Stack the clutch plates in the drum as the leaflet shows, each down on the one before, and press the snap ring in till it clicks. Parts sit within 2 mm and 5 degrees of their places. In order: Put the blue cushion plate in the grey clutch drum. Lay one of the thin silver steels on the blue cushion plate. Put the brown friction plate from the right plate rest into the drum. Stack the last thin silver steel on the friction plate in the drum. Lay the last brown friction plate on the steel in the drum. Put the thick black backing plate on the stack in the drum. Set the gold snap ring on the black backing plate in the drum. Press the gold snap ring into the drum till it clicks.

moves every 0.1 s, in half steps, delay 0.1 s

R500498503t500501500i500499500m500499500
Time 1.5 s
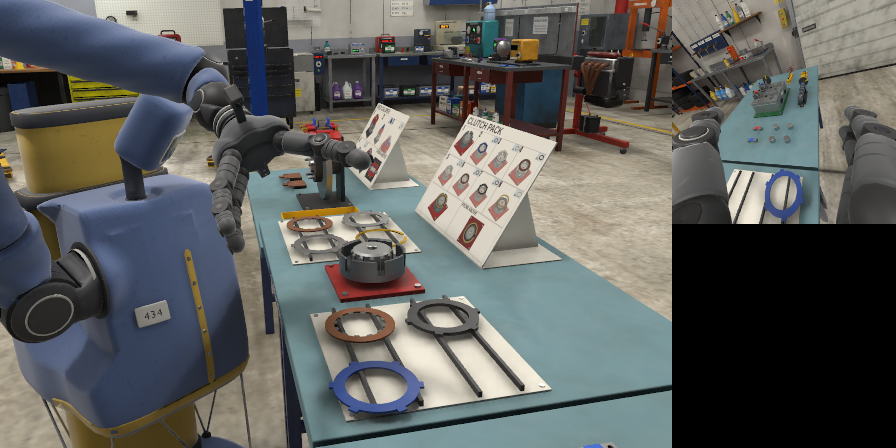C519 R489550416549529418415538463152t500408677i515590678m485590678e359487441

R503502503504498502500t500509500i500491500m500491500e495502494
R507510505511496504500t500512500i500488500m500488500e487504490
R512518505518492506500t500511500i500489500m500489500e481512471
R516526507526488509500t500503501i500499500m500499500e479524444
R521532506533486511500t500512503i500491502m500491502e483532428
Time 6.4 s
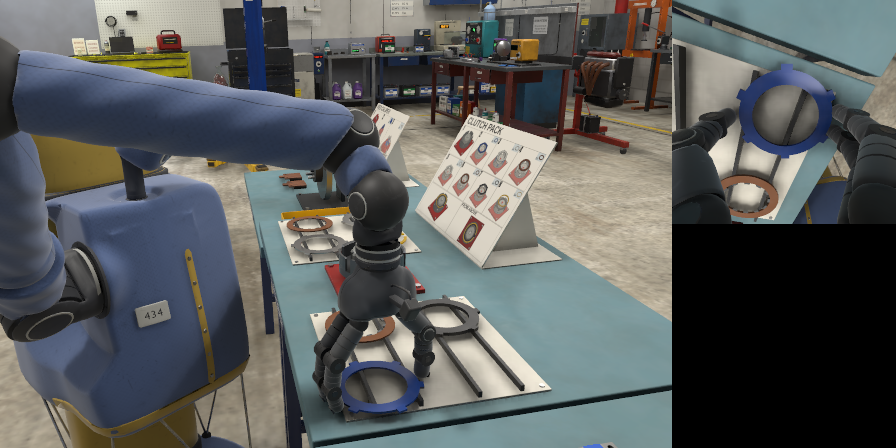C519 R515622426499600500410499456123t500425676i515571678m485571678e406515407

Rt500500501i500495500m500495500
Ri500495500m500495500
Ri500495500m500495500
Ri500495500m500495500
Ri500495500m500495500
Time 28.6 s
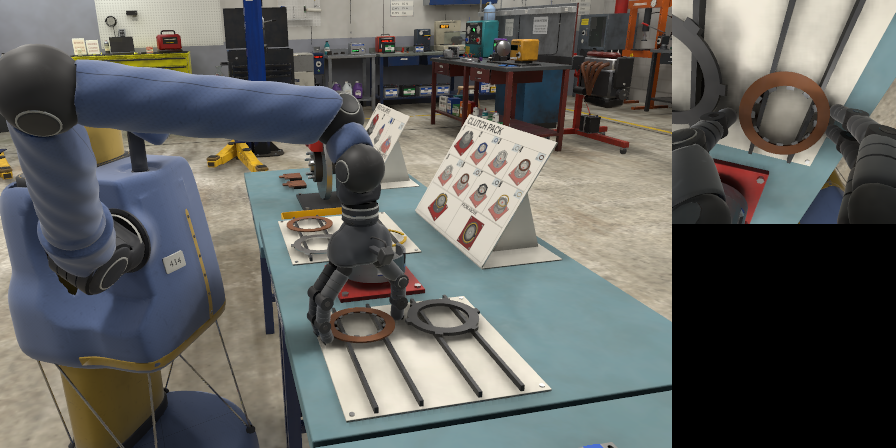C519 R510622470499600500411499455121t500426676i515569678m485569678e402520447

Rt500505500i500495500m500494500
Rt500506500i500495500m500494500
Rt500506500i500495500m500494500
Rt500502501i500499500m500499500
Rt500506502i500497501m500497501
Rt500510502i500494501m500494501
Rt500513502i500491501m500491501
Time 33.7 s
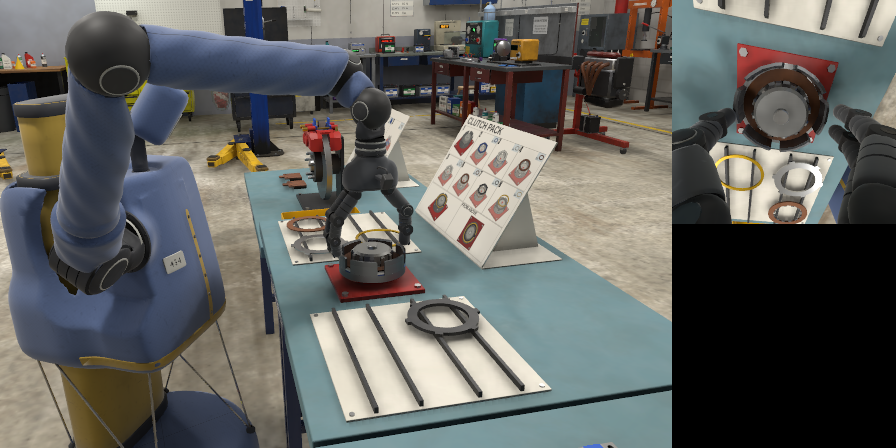C519 R516604524499600501406499467128t500425676i515575678m485575678e417509470

R449486585499480498500e489484517
R442502596499478498500e493488516
R440510596500478500500e500492513
R441520594500482500500
R443530593501484502500
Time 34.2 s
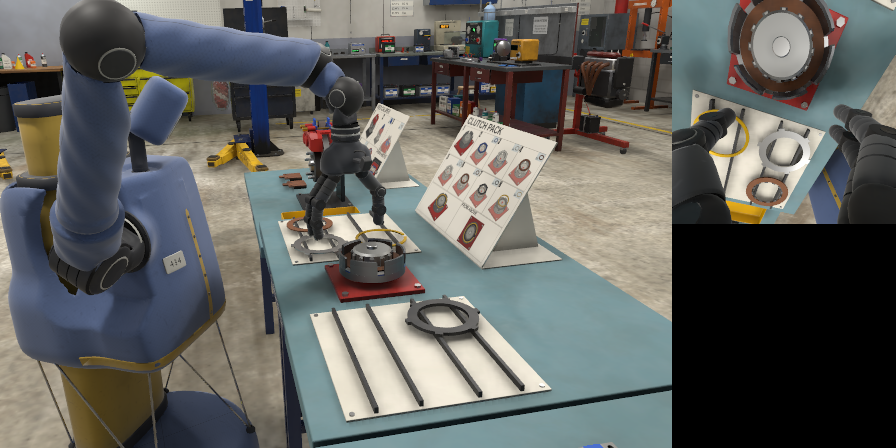C519 R502603546500600499413500450129t500424676i515575678m485576678e416505475

R446540591501486502500
R449544582501488502500
R459536566503490500500e525510505
R471524546503492500500
R485510523
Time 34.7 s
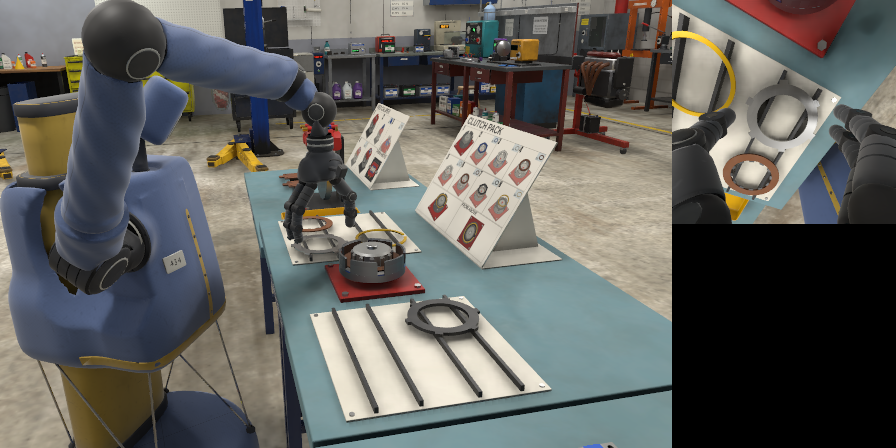C519 R490612566501600499419500441129t500424676i515575678m485576678e422506479

R495504510
hold
R500498503501500502500
hold
hold
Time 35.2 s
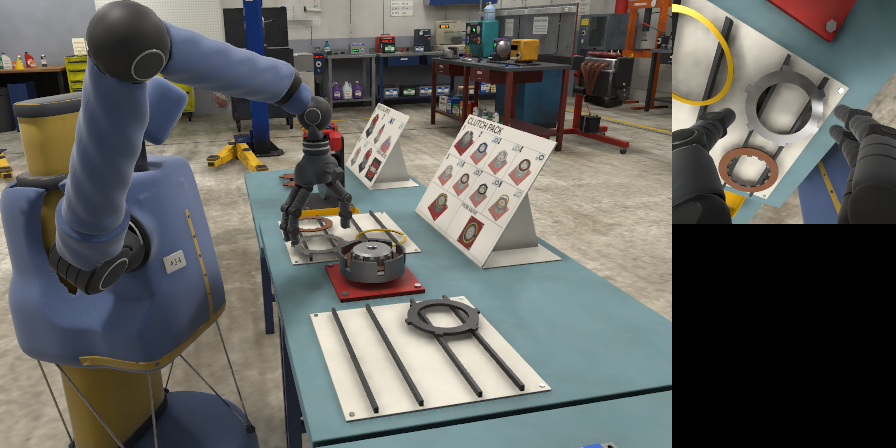C519 R489614568500600500420500440129t500424676i515575678m485576678e423507478

hold
R498516501498500501500
R498534504495500504500
R498540504
R498532504
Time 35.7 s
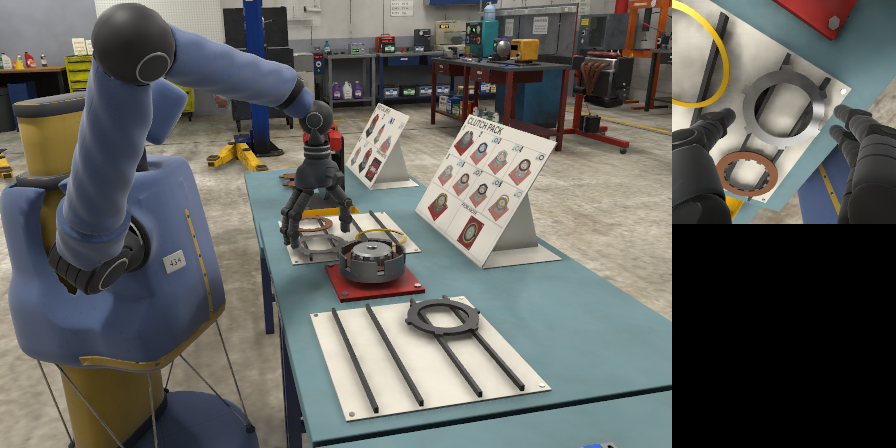C519 R489618568498600498420498440129t500424676i515575678m485576678e427508480

R498518501
R498506501
Rt500506501i500495500m500495500
hold
Ri500495500m500495500
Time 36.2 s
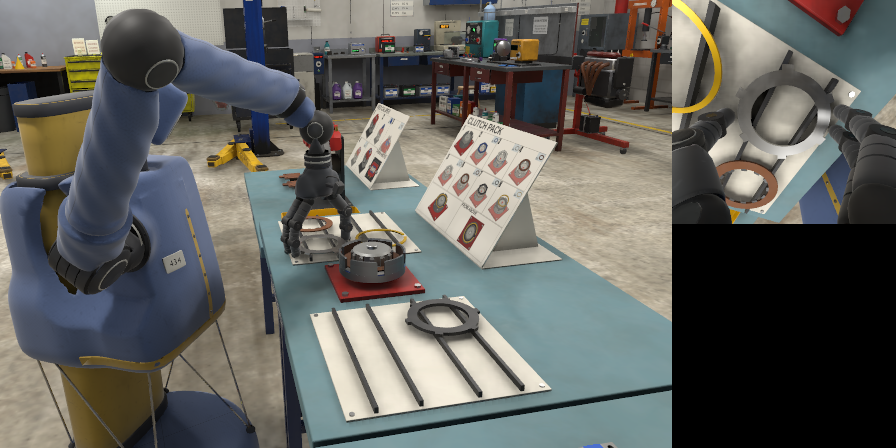C519 R489621568499600499420499440129t500423676i515575678m485575678e428510478

Ri500495500m500495500
Ri500495500m500495500
Rt500501501i500495500m500495500
Ri500495500m500494500
Ri500495500m500494500
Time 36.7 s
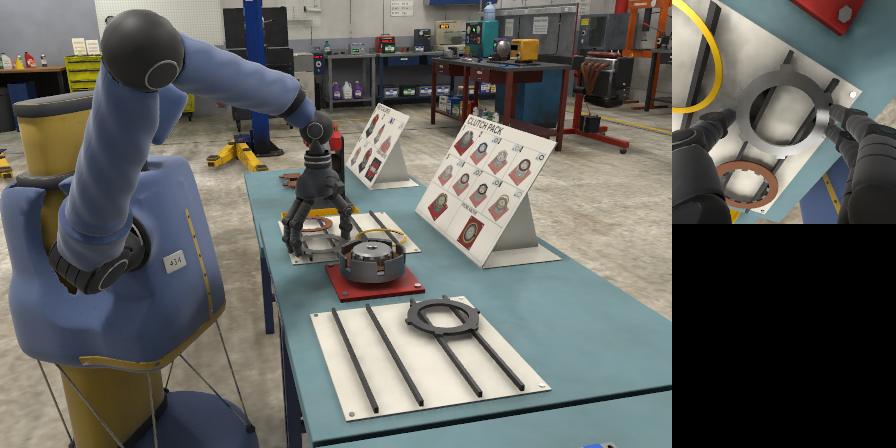C519 R489622568499600499420499440121t500424676i515567678m485567678e428510478

Ri500494500m500494500
Rt500501500i500494500m500494500
Ri500494500m500494500
Rt500508501i500498501m500497501
Rt500512502i500495501m500495501
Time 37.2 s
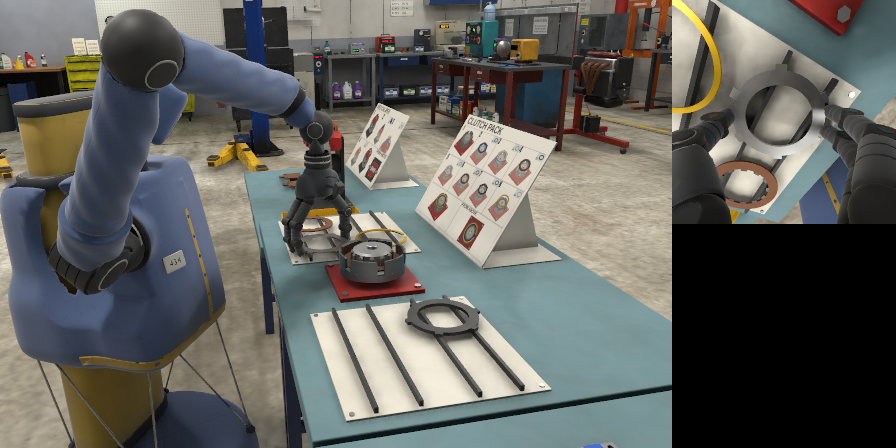C519 R489622568499600499420499440116t500424676i515562678m485562678e428510478

Rt500516502i500493501m500492501
Ri500492500
Rt500516501i500490500m500490500
Rm500489500
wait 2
R497482503e490490506
R499460498498502501500e477482509
R511434483498510501500e464478504
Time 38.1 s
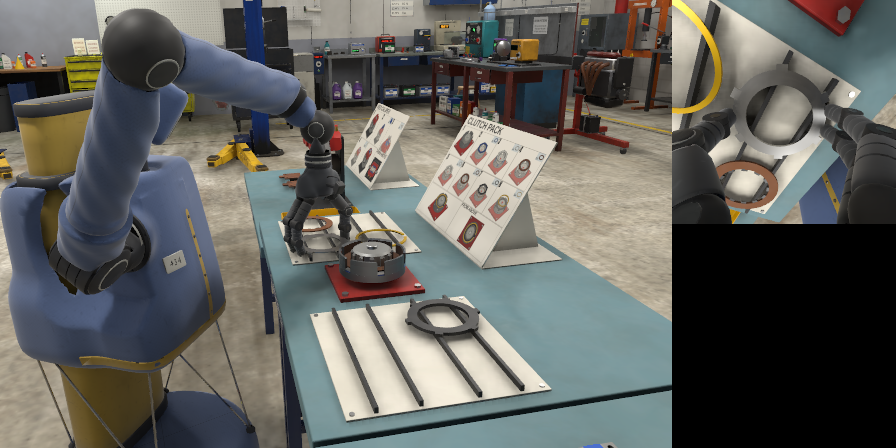C519 R489619568498600499420498440114t500426676i515562678m485562678e425508479

R525420461498520501500e461480497
R538424439500526500500e461486491
R547438426500530500500e470492489
R554460415500528500500e483500486
R556480411497524500500e494504484
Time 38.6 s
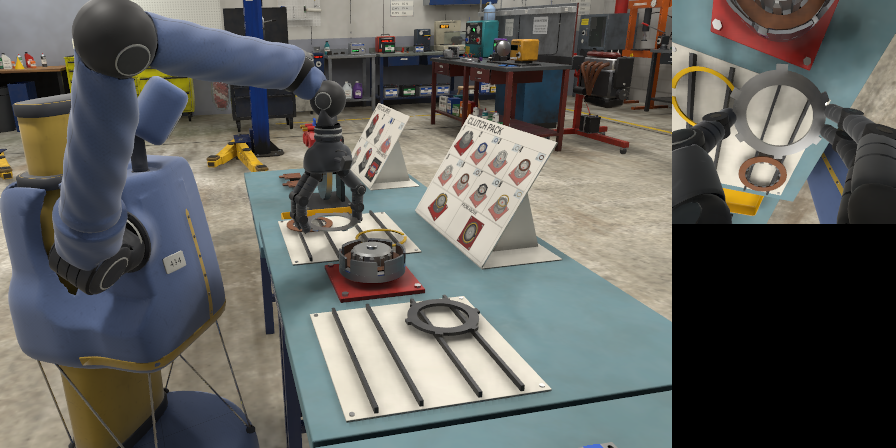C519 R498602553497600500409498458114t500426676i515562678m485562678e417505476

R556492408497522500500e501510483
R556496408499522498500e504512483
R553502414499520498500e507514484
R548508423499518498500e513516484
R533518446
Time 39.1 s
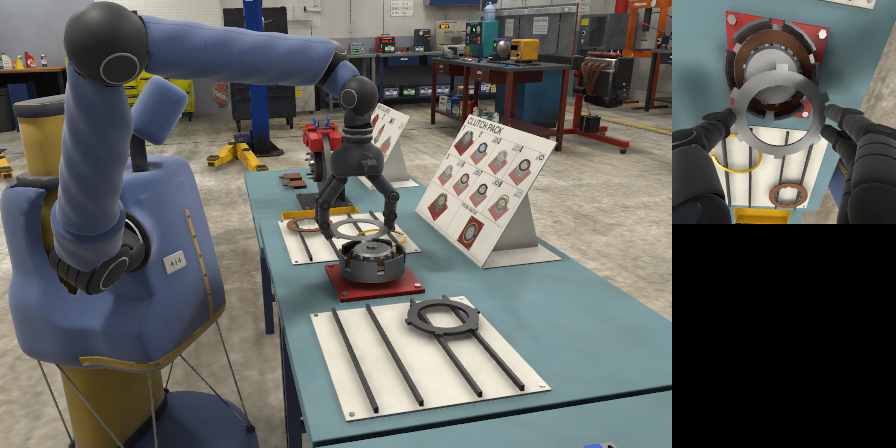C519 R512601529497600501403497476114t500426676i515562678m485562678e418508471

R520520468496504498500
R508512488
R502502499
hold
hold
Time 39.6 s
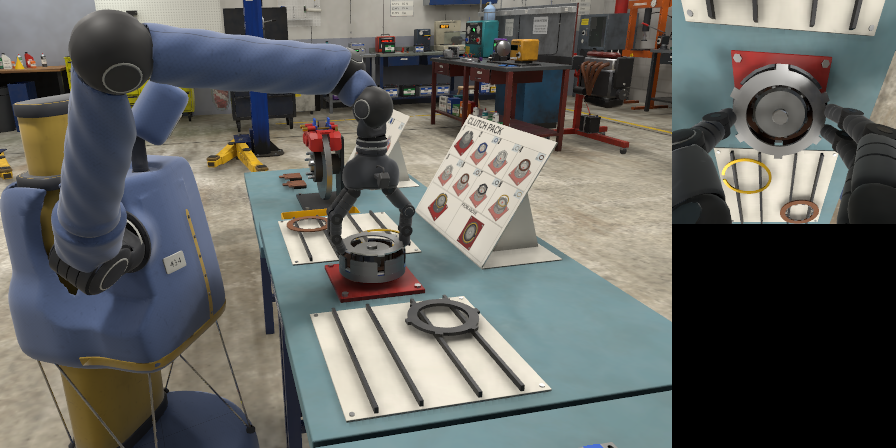C519 R516605523497600500402497480114t500426676i515562678m485562678e419510470

hold
R500502503499500498500
R498506504t500512501i500493500m500492500
Rt500504501i500497500m500497500
Rt500499500i500501500m500501500
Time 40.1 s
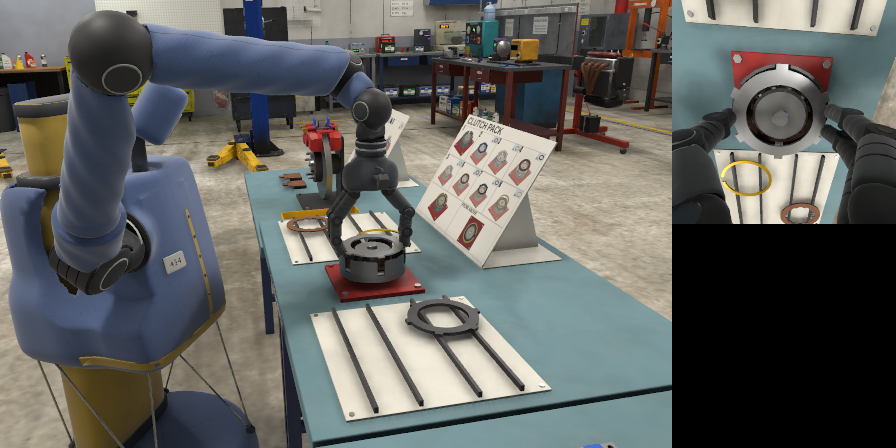C519 R516606523499600500402498480114t500426676i515562678m485563678e419510470

Rt500498500i500502500m500502500
Rt500497500i500503500m500503500
Rt500496500i500504500m500504500
R498500501t500492500i500512500m500511500
Rt500494500i500510500m500510500
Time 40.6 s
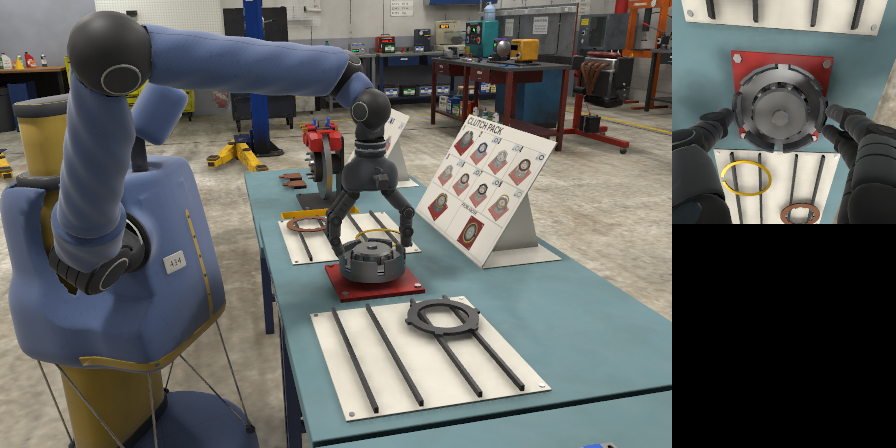C519 R516606523498600500402498480126t500420676i515568678m485568678e419510469

Rt500497501
Rt500504501
Rt500506501
hold
Rt500505500
hold
Rt500505500
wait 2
R492480515500502500500t500504501i500499500m500499500
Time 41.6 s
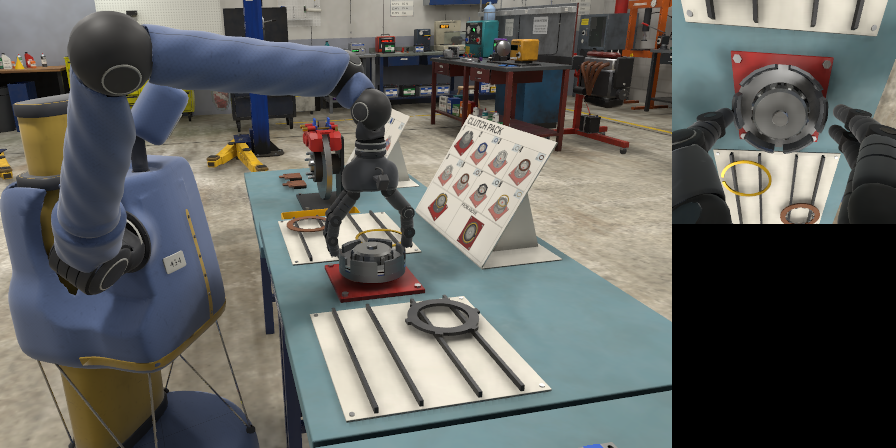C519 R516606523498600500402498480130t500422676i515575678m485575678e419510469

R486464533500504500500
R472470563499504498500t500502501
R463486589499506498500t500499500e501490517
R457498601500506500500e507494518
R454502604502506499500e514496517
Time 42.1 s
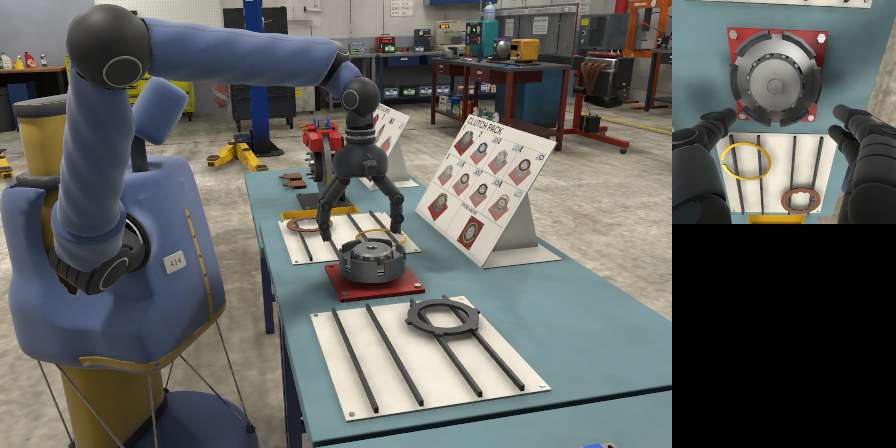C519 R510601537500600499401500484127t500425677i515574678m485574678e418507474

R454508604e520500514
R454512604503504500500e525502518
R456518603501506502500
R456520603501506502500
R456520603503504500500
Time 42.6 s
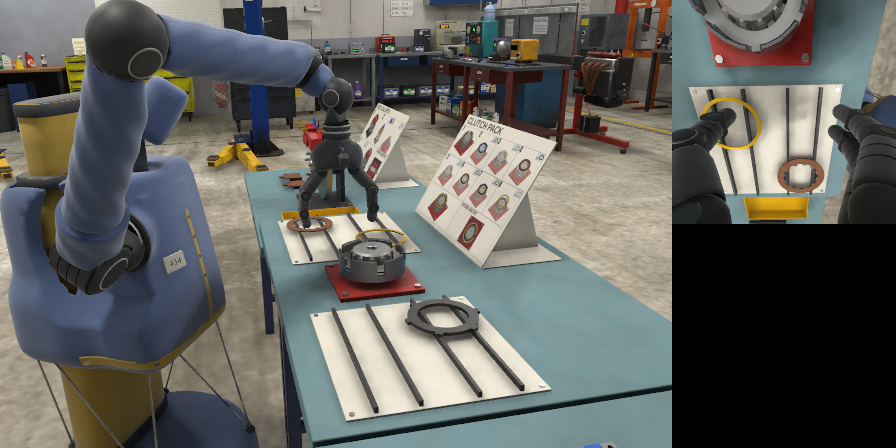C519 R500604561500600499401500488127t500424677i515574678m485574678e423506480

R457520601503504500500
R456520600501504502500e538504541
R456522603501504502500e539502549
R456522603503504500500e541504549
R459520597503504500500
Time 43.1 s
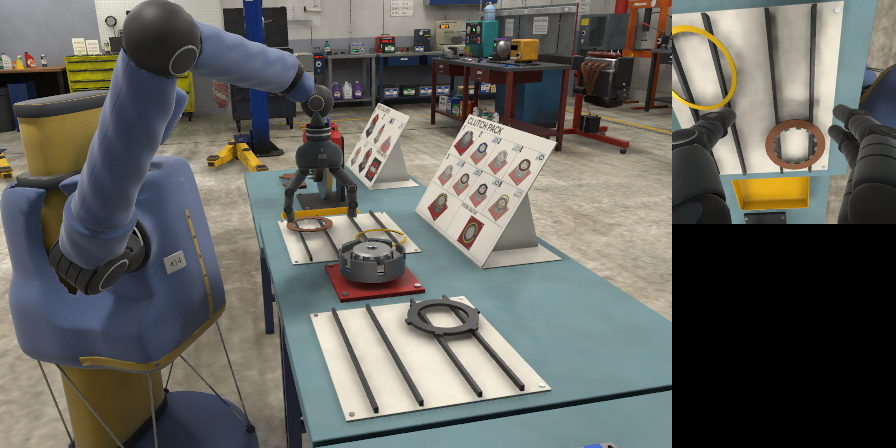C519 R487610590500600499400500492127t500424677i515574678m485574678e435506495

R467514575503504500500
R477510553
R489504527501502502500
R496500511
hold
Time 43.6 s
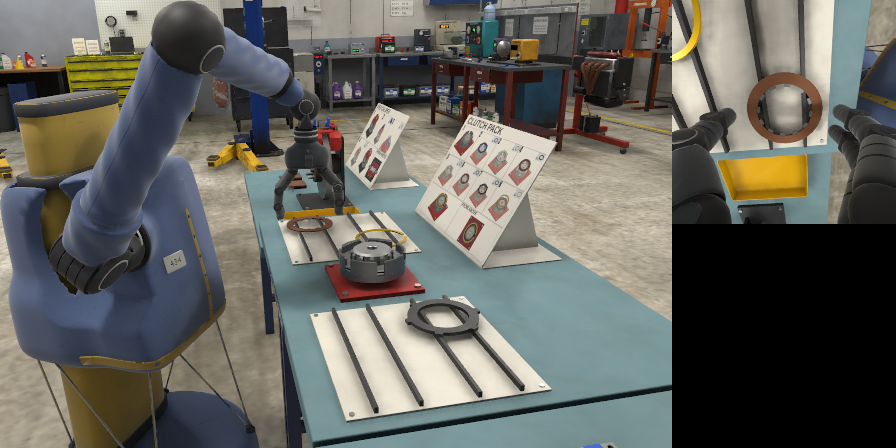C519 R481613605500600499400500495127t500424677i515574678m485574678e440506502

hold
hold
R498518504500500503500
R498534504501500504500
R500540503
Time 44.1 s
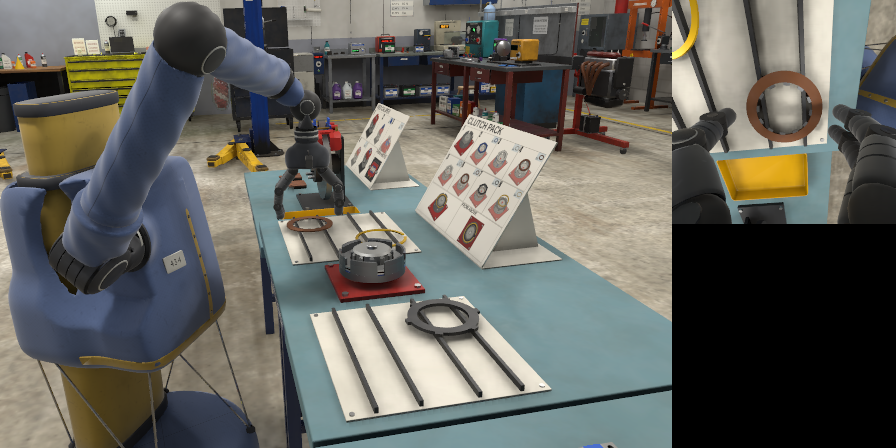C519 R481616605499600500400499495127t500424677i515574678m485574678e443509502

R498534501
R497520503498500501500e508506504
hold
Rt500506500i500495500m500495500
hold
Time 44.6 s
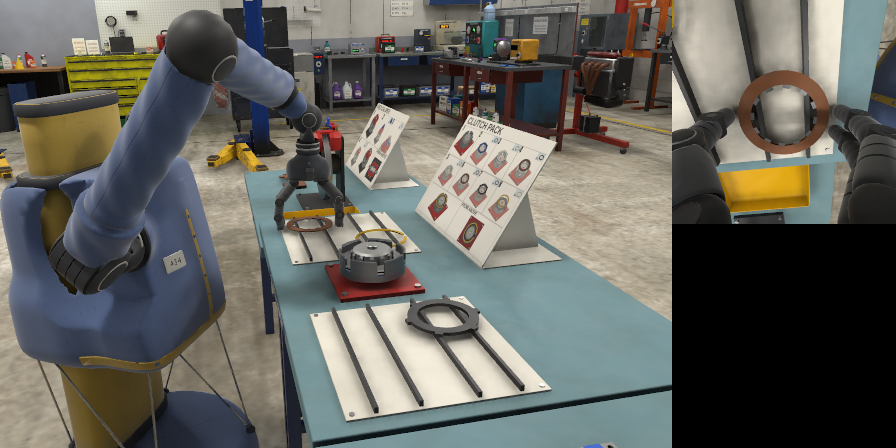C519 R481621605499600500400499495129t500423676i515574678m485574678e445510502

Ri500495500m500494500
Rt500506501i500495500m500494500
Ri500495500m500494500
Rt500501501i500494500m500494500
Ri500494500m500494500
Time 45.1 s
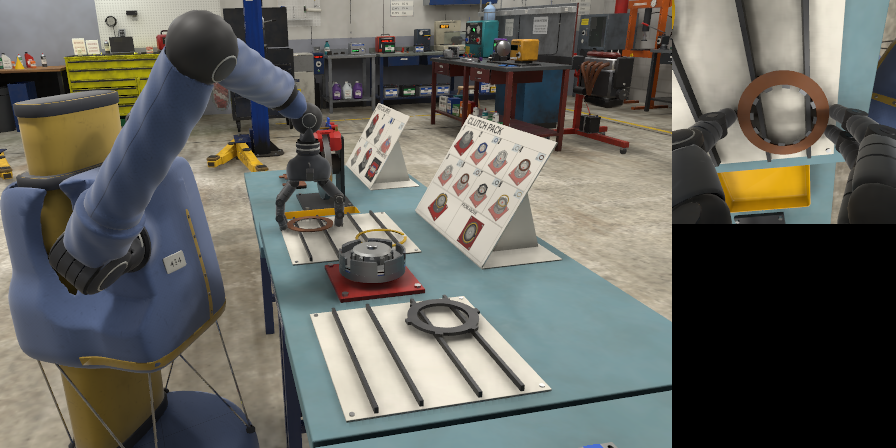C519 R481621605499600500400499495119t500425676i515567678m485567678e445510502

Ri500494500m500494500
Ri500494501m500493501
Ri500494501m500493501
Rt500506501i500498501m500497501
Rt500511501i500496500m500495500
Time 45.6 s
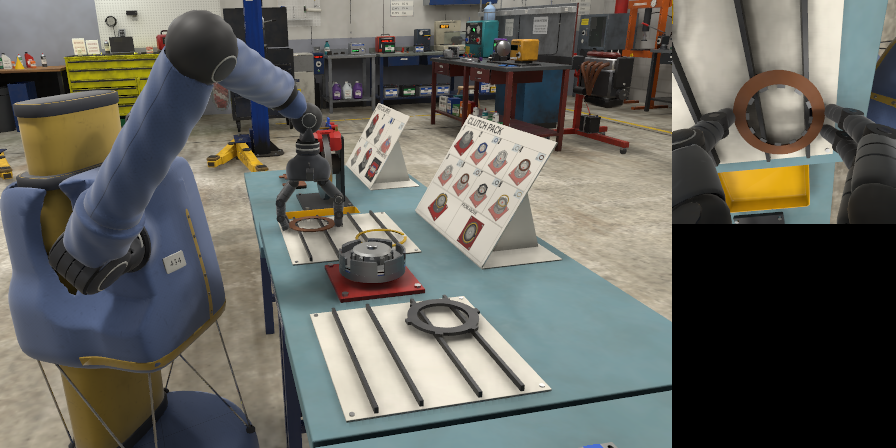C519 R481621605498600500400498495114t500424676i515561678m485561678e445510502

Rt500515502i500493500m500493500
Rt500516502i500491500m500491500
Rt500516501i500490500m500489500
Ri500490500
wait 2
R498484501
R500464497
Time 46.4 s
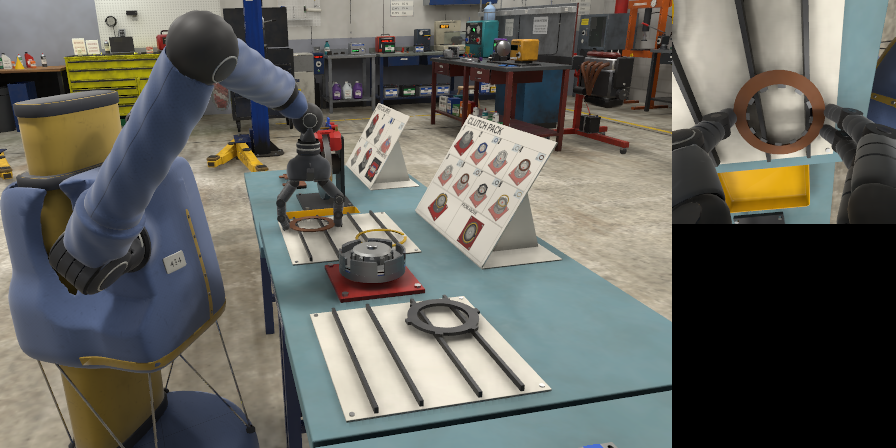C519 R481621605498600500400498495112t500427676i515561678m485561678e444510502

R511450473500498500500
R523448444500494500500
R535456418500494500500
R539466410500494500500e456490451
R542470407498494501500e455490457
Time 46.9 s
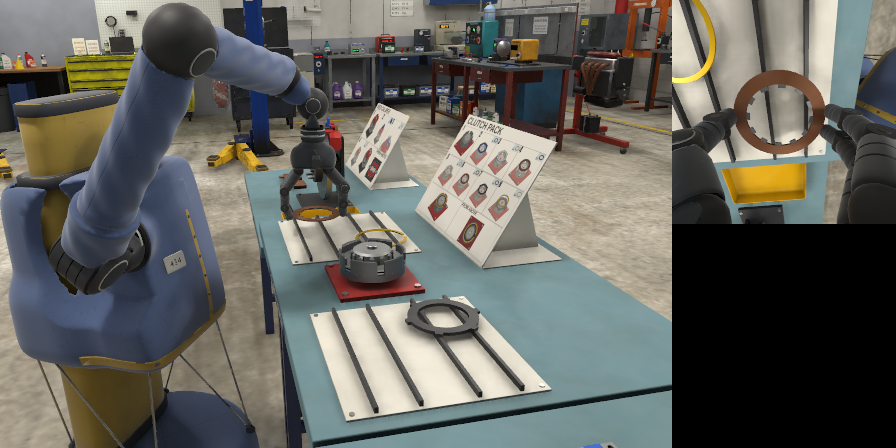C519 R487610591497600501400497492112t500427676i515561678m485561678e434507491

R542470407497494500500e456492461
R542470407499494498500e459494464
R542472404499492498500
R542476404497492500500
R541480403497494500500
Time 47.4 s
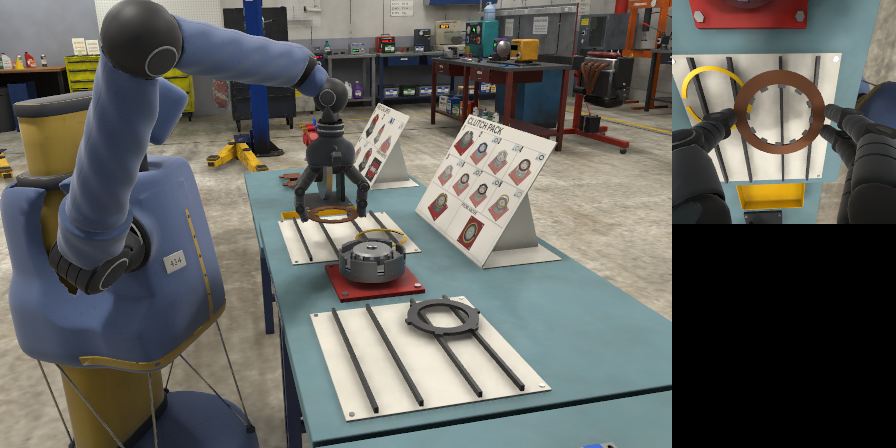C519 R498603566497600501401497485112t500427676i515561678m485561678e423506481

R544486403496496498500
R542492401497494497500e478500480
R544494403499494498500
R542496404499496498500
R540504411496496498500
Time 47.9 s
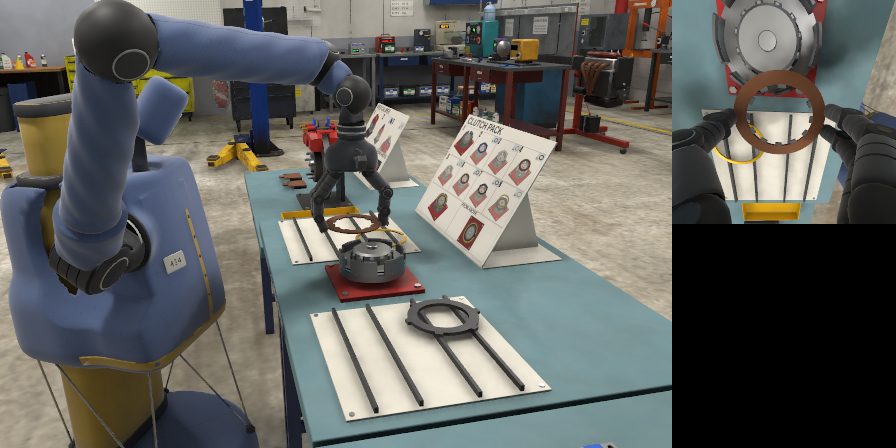C519 R509601539497600501402497480112t500427676i515561678m485561678e418507474

R533508422496496498500
R524514445
R514518467
R507514486e505504496
hold
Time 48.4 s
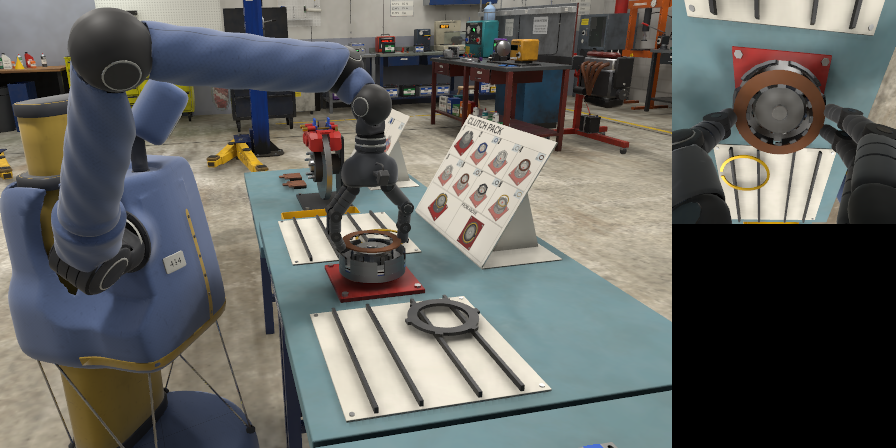C519 R516605523497600500403497478112t500427676i515561678m485561678e419509471

hold
hold
hold
R498500504
R497502505t500512502i500492500m500492500
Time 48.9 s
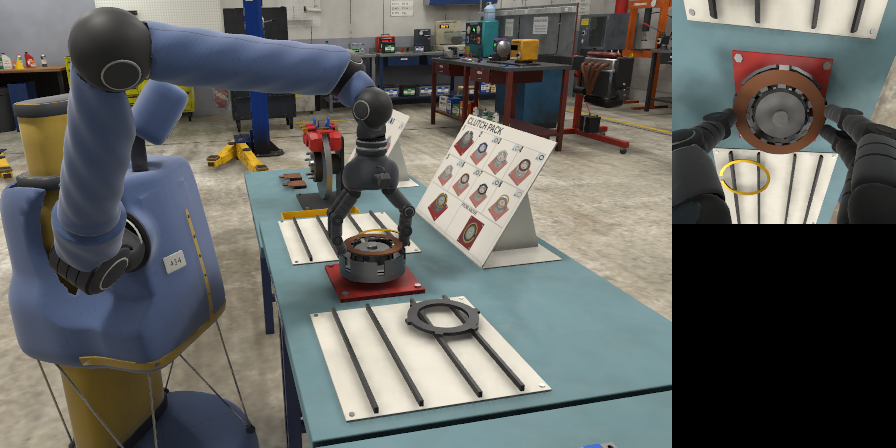C519 R516606523498600500403498478112t500427676i515561678m485561678e419509471

R497502505499502498500t500504501i500497500m500497500
Rt500499500i500501500m500501500
R500500503500500500500t500498500i500502500m500502500
R500500503t500497500i500503500m500503500
Rt500496500i500504500m500504500
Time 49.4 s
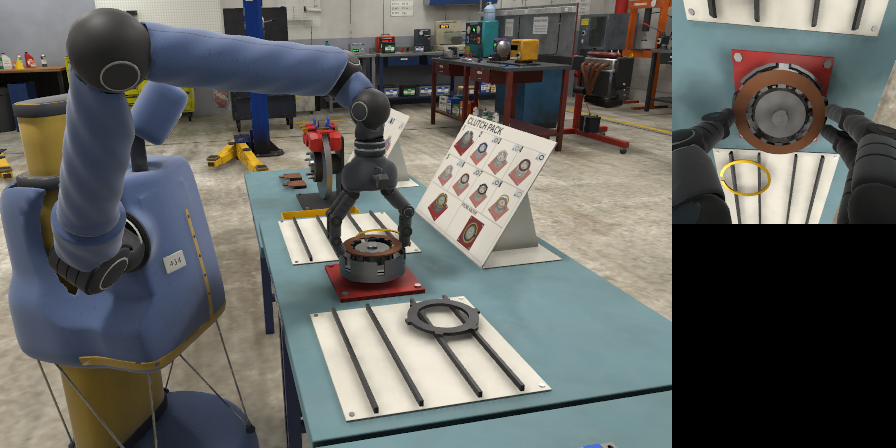C519 R516606523499600499402499478116t500424676i515563678m485563678e418509470

Rt500493500i500513500m500513500
Ri500513500
Rt500497501i500508500m500508500
Rt500504501i500501500m500502500
Rt500506501
Rm500499500
